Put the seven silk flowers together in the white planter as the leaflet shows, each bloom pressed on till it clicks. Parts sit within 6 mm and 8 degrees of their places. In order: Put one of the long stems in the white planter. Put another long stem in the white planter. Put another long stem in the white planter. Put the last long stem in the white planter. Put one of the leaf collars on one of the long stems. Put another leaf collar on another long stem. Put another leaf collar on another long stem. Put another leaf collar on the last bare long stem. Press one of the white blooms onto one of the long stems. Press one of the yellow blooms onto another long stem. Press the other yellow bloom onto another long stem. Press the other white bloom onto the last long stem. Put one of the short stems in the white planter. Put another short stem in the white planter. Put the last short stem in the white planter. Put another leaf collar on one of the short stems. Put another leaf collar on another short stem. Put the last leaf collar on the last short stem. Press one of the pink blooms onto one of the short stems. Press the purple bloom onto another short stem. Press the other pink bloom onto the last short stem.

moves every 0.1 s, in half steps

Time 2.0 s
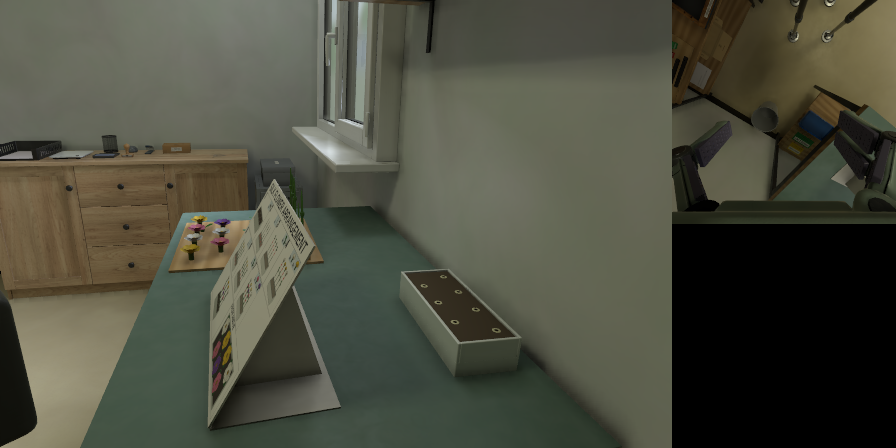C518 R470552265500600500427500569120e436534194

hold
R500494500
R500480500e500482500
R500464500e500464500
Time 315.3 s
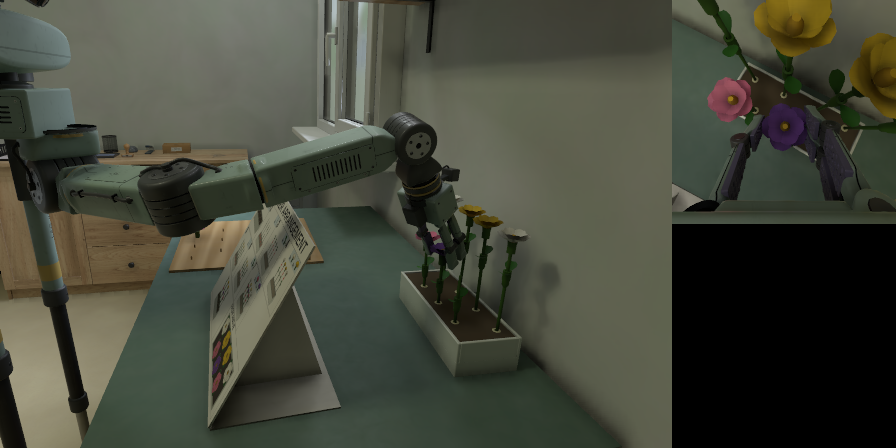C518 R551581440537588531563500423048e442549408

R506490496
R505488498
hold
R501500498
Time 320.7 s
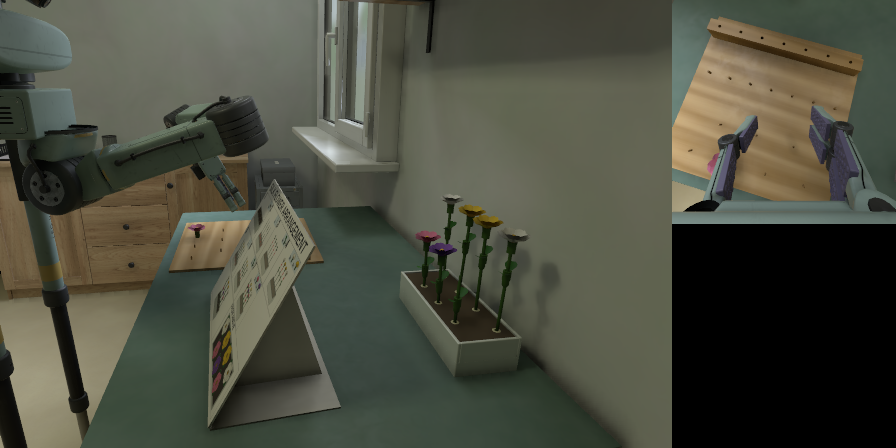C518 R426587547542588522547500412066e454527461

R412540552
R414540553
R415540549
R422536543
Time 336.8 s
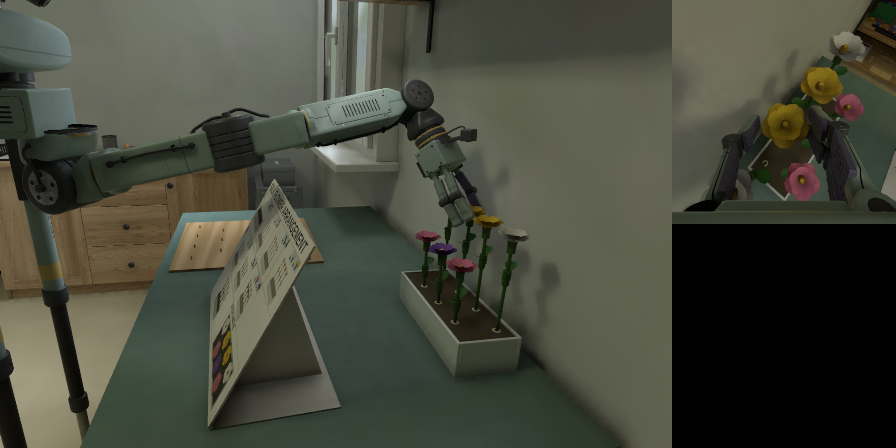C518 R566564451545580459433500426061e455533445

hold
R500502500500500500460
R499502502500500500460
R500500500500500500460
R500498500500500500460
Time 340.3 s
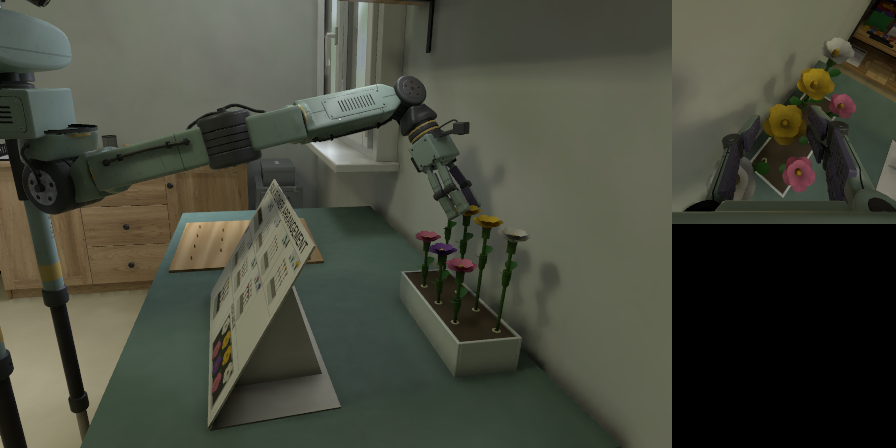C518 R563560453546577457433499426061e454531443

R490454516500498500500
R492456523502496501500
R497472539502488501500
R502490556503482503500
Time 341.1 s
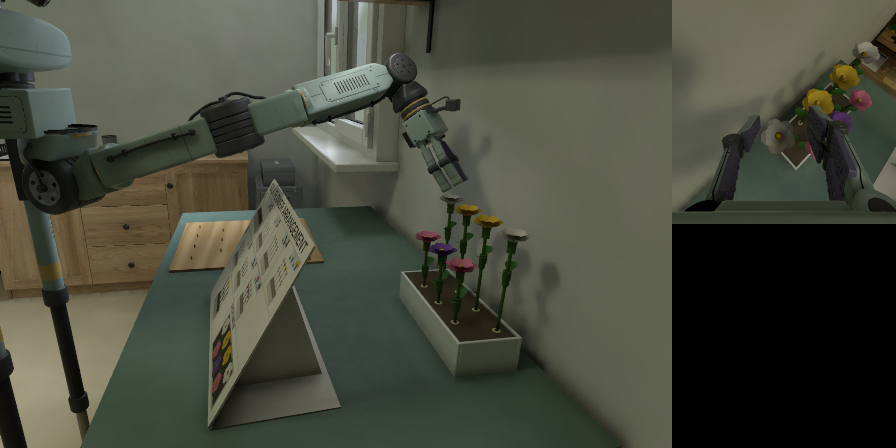C518 R562552471551580467445500416060e454527451

R500502513
R500502506
R501500503
hold
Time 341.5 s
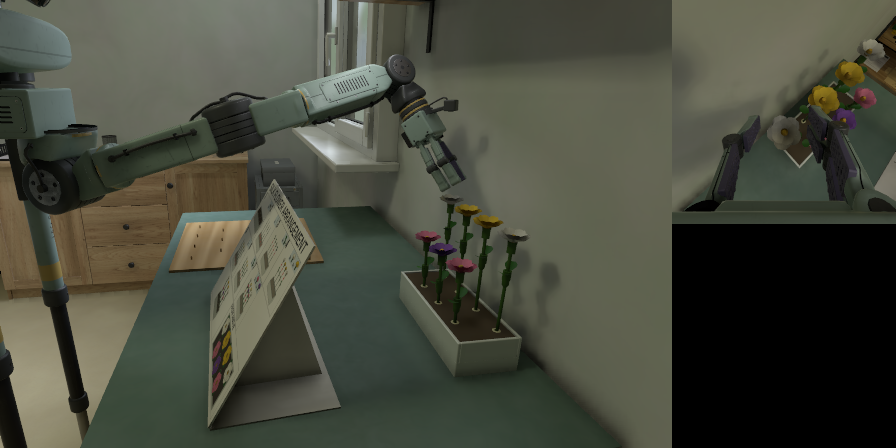C518 R562552473551580467446500416060e454527452

hold
hold
R500510500
R500520500
R500530500
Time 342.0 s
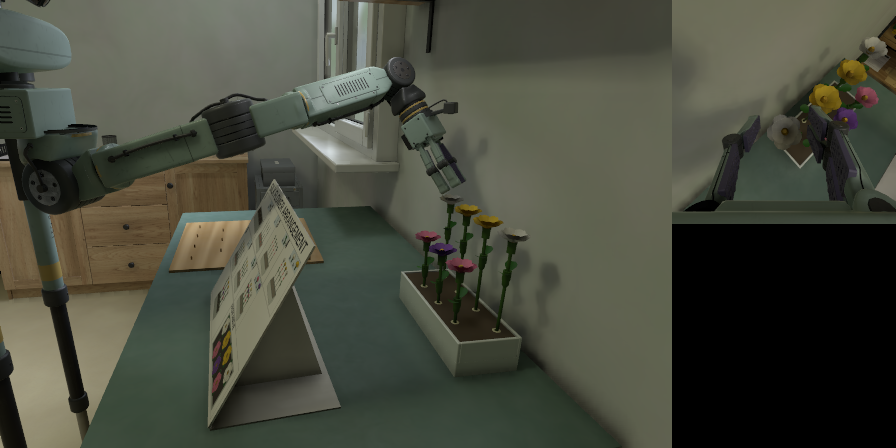C518 R562554473551580467446500416060e454528451

R500536500
R500536500
R500534500
R500528500
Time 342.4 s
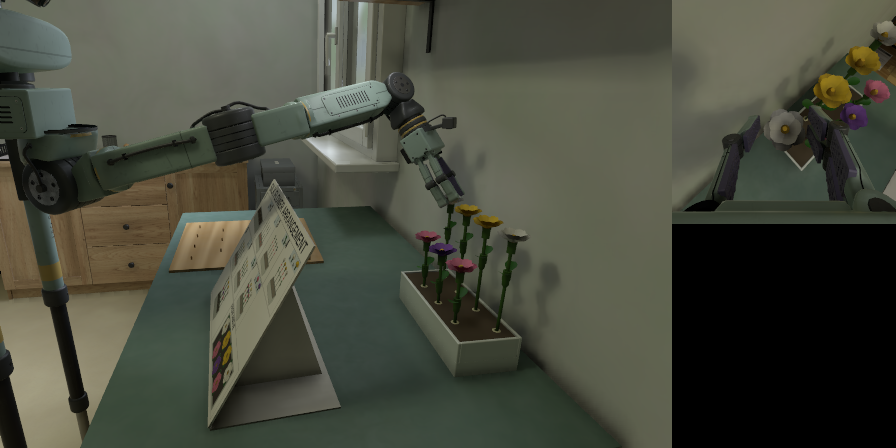C518 R562561473551580467445500416061e455531448

R500522500
R500510500
hold
R500500500501500503460
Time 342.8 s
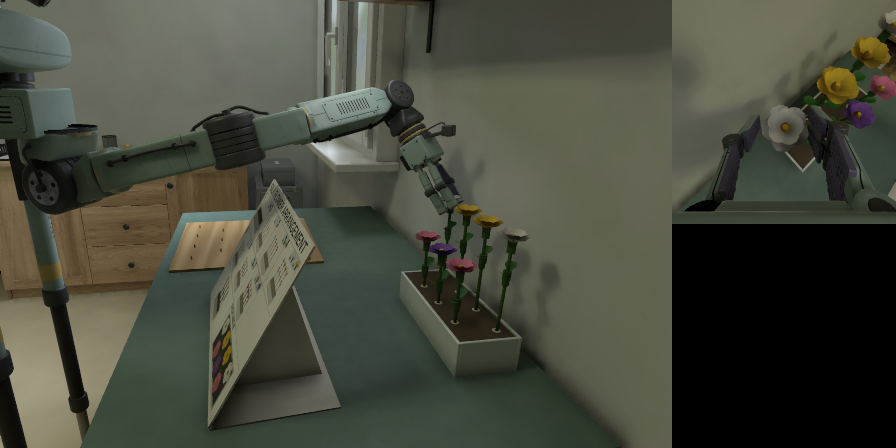C518 R562564473551580467446500416061e455532447

R500500500501500503460
R500500500500500500460
R500500500498500499460
R500500500500500500460
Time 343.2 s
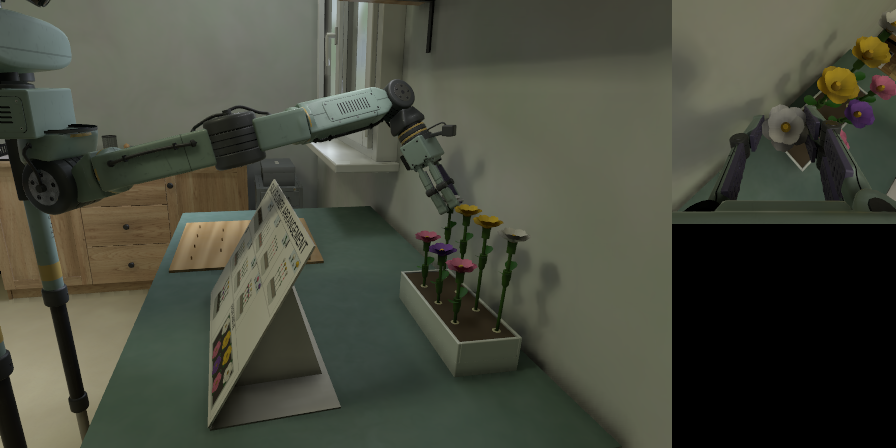C518 R562564473550580467446500416049e455532447

R500500500500500500490
R500500500500500500490
R500500500500500500490
hold
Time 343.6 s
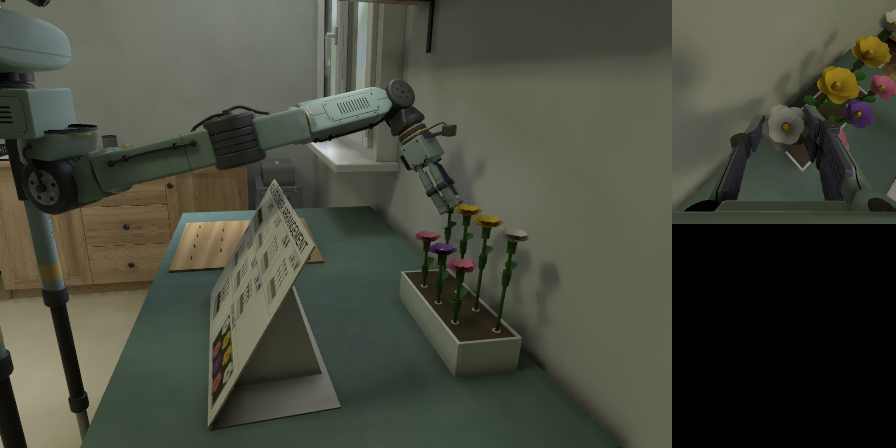C518 R562564473550580467446500416048e455532447

hold
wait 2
R496492488504500499500
R493488478509500499500
R493490483507500498500
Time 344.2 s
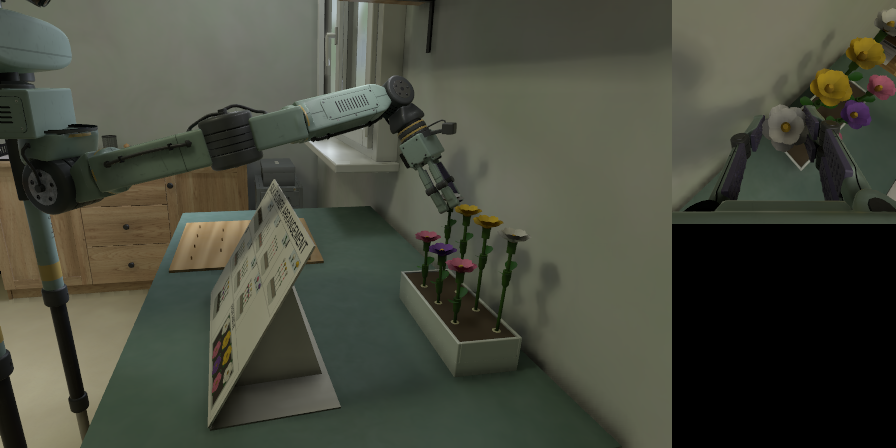C518 R561563470551581471446504416048e454532443

hold
R500504500
R501508498
R501508498
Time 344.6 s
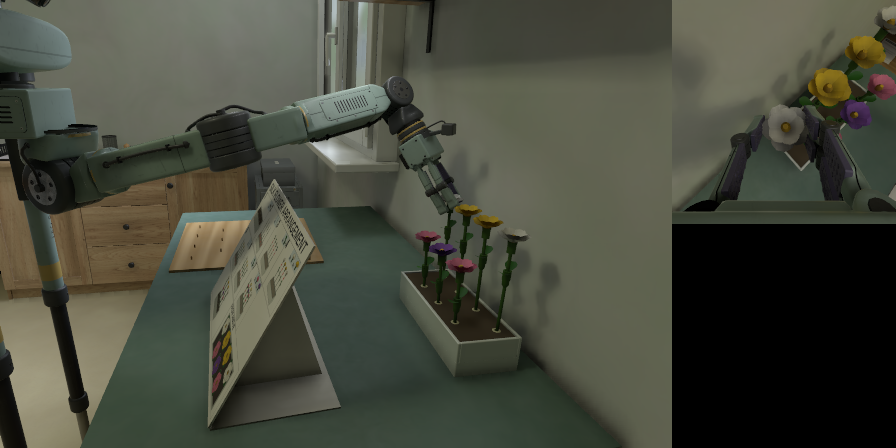C518 R561564470551581471446505416048e454532442

R501508498
hold
hold
hold
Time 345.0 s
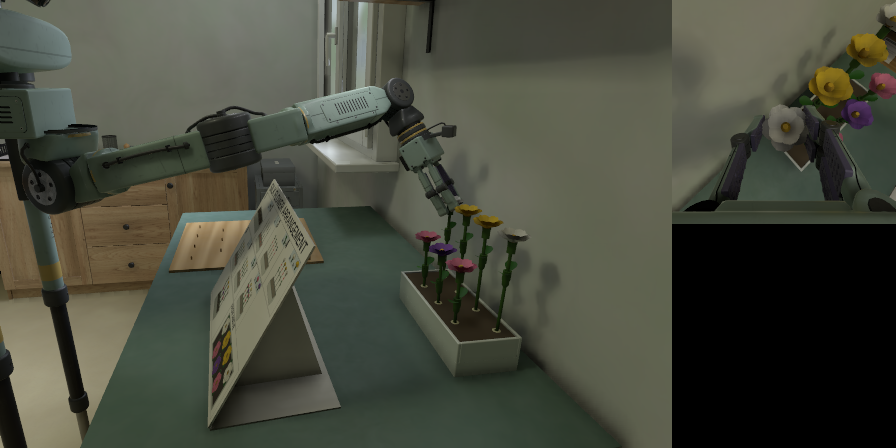C518 R561564470551581471446505416048e454532442

R499500497498500499510
R499500497497500501503
R500500500499500502505
R501500504500500500500
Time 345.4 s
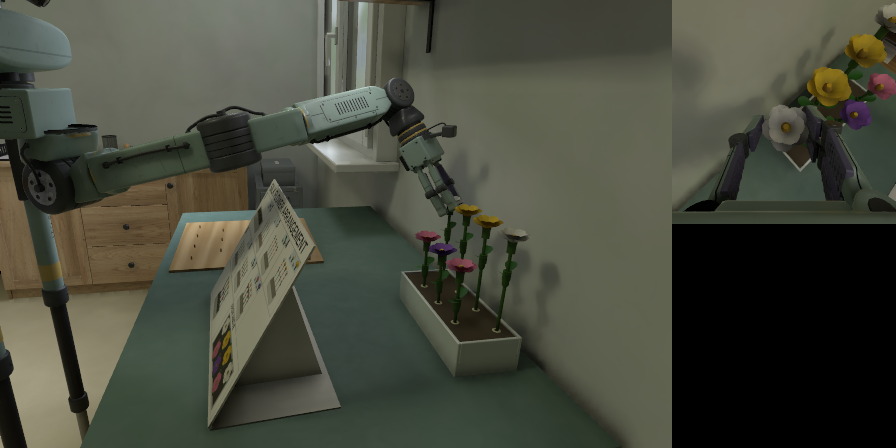C518 R561564469551581471446504416051e454532442

R499500502500500500510
hold
hold
hold
R500498500
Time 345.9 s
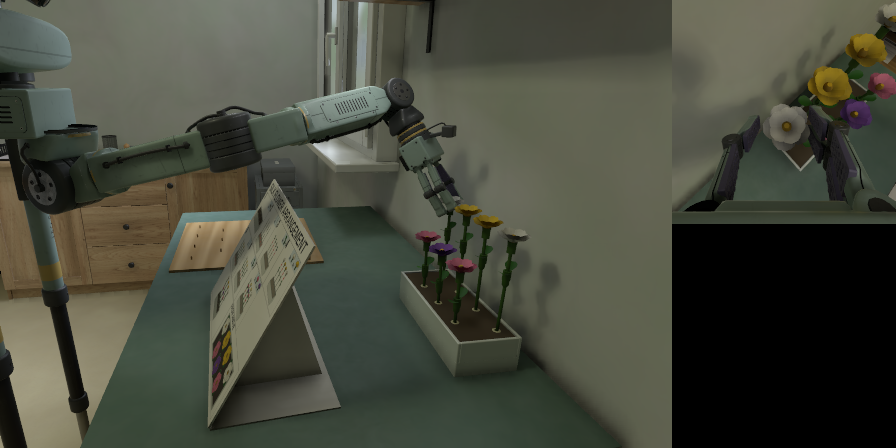C518 R561564470551581471446504416061e454532442

R497490501
R495480502
R492466506
R489456507
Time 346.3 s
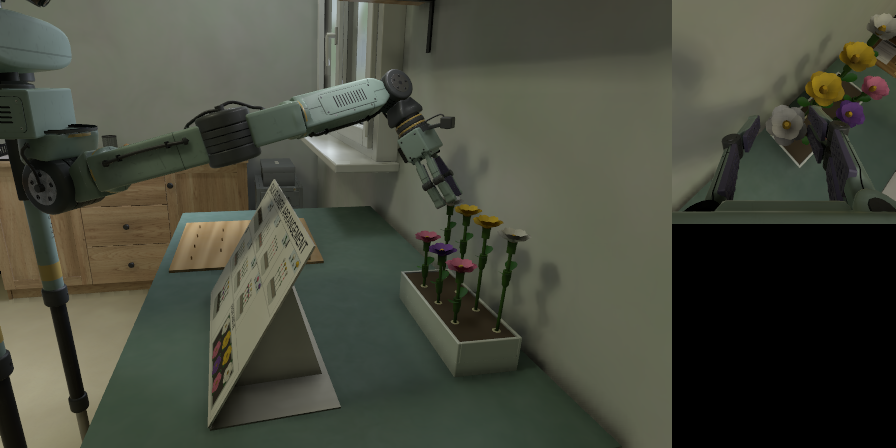C518 R560560470551581471446504416061e453530442

R486450504498494499500
R480454495498488499500
R465466477499482502500
R452480460499476502500
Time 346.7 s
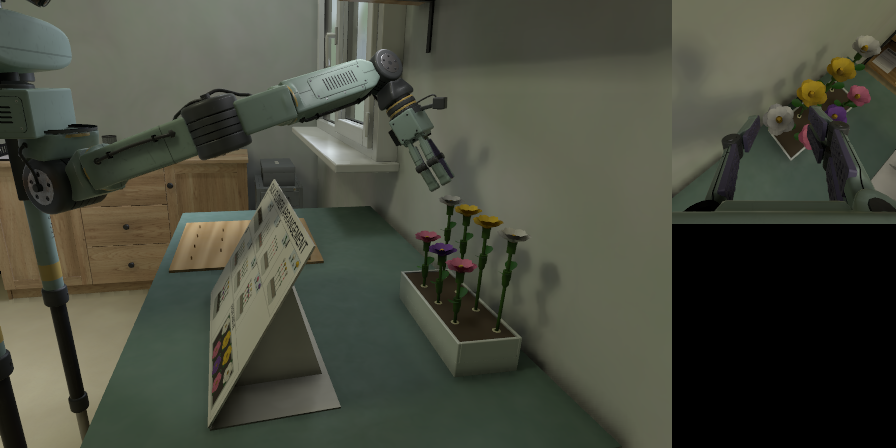C518 R555551469553581475453503412061e450525436

R441486444497472501500
R433488437497468501500e441506382
R429488435499464504500
R431488436499466504500
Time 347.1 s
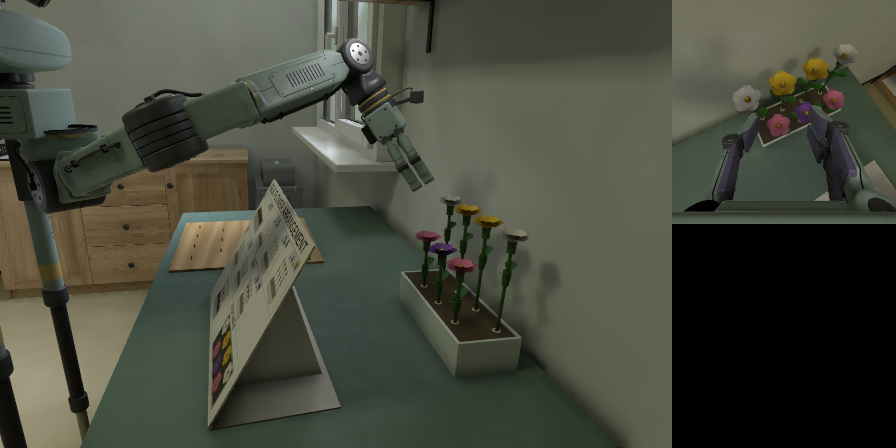C518 R539547454558581488478501403061e438525411

R439490445499470502500
R450492455499476502500
R465494467499482502500
R479498480499488502500
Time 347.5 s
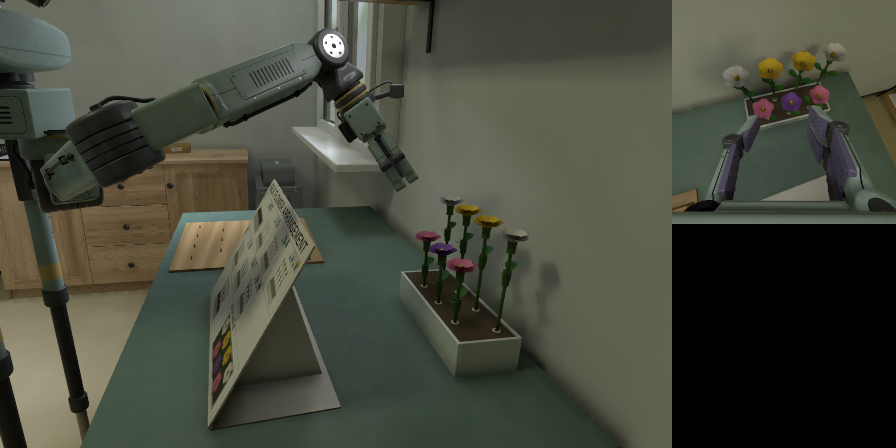C518 R530545445559581497494500400061e427528397

R491500490
R497500497
hold
hold
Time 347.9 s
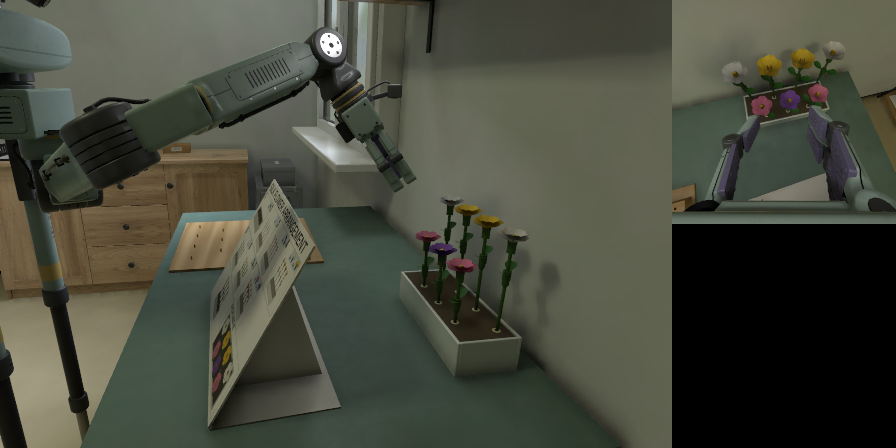C518 R529545445559581497495500400061e425528396

hold
hold
hold
hold
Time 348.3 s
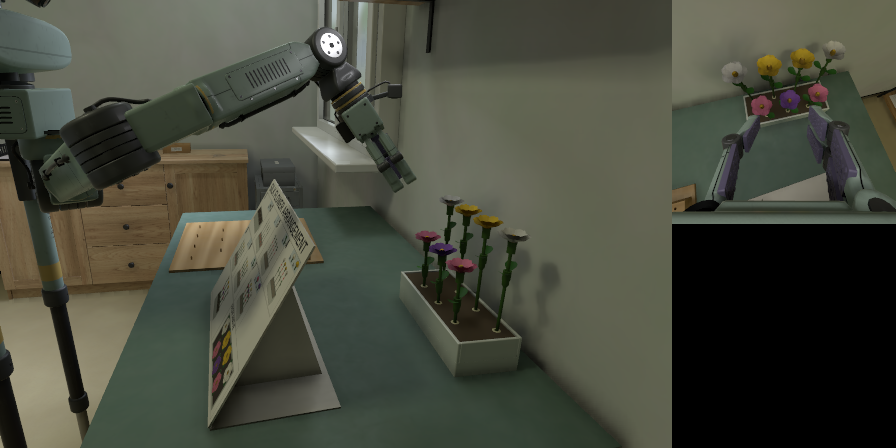C518 R529545445558581497495500400061e425528396

done
